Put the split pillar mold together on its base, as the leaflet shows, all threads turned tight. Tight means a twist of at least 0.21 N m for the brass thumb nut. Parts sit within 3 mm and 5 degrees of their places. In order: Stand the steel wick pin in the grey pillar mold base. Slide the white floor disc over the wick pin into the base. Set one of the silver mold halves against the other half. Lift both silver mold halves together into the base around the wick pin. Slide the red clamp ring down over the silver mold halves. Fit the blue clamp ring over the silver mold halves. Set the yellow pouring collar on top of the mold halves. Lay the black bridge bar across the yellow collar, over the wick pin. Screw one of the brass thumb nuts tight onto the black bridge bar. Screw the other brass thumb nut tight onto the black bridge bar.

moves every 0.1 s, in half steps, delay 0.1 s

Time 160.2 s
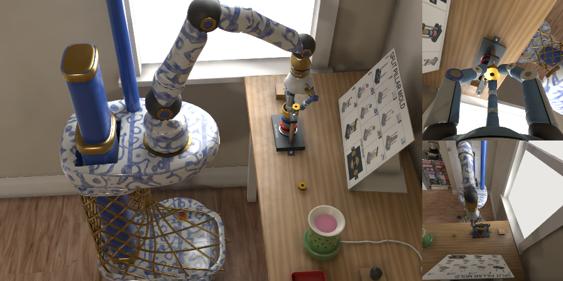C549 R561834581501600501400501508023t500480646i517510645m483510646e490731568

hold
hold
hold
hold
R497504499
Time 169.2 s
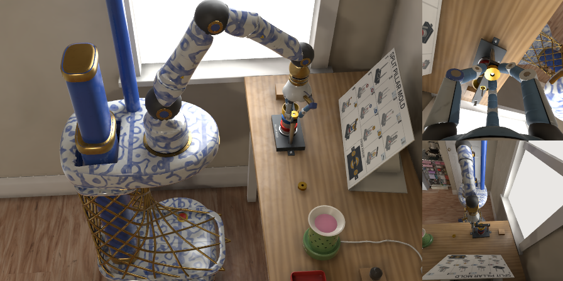C549 R560842581500600500400500507025t500479648i518510648m482510648e494733568

R500500500500550500500t500512494i485492491m514492492e497502515
R500500500500594500500t500514493i482490489m517490490
R499500503500618500500i483491491
R500498500500624500500m516490491
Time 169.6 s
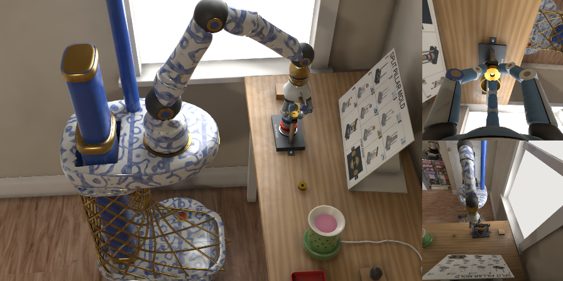C549 R560842581500600500414500550023t500481646i517509647m483510646e494733570

R500498500500622500500
R500498500498622501500i482492491
R500498500498622501500
R500498500499622498500e496500525
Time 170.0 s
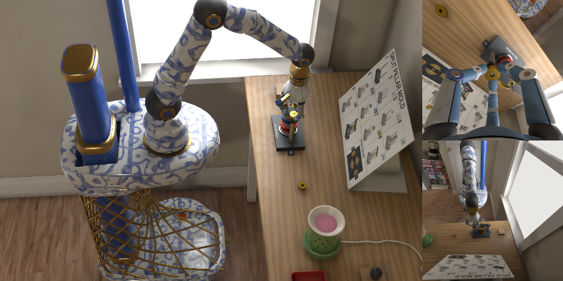C549 R560842581499600500485500599023t500481646i517509647m483510646e494734573

R500498500499624498500
R500498500500622500500
R500498500500622500500
R500498500500622500500
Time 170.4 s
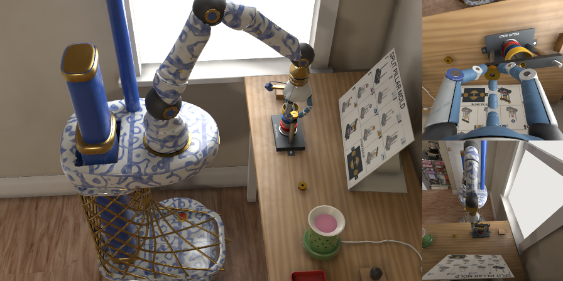C549 R560842581500600500567500574023t500481646i517509647m483510646e493734578

R500498500500622500500
R500498500498622501500i482493491m515489492e496506530
R499498498498624501500
R500500500500622500500
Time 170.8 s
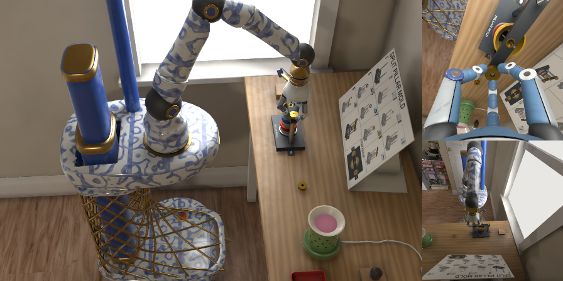C549 R560842581500600500598500483023t500481646i517509647m483510646e492735585

R499500498500622500500
R497498499500622500500e494510535
R497498499498624501500
R497498499497622499500
